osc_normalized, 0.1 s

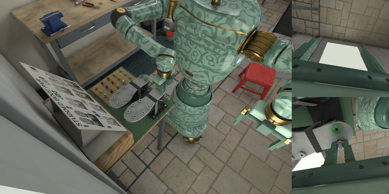R 390 -2 152, 0 0 -100, -100 -4 0, 17. L 406 412 307, 0 0 -100, 0 100 0, 110. Base. Camera 804 332 830, -38 -43 -82, -73 69 -2

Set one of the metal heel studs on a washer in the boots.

[-0.002, 0.000, -0.001, -0.004, 0.000, -0.336, 1.00, 0.000, 0.000, 0.000, 0.000, 0.000, 0.000, -1.00, 0.000, 0.000, 0.000]
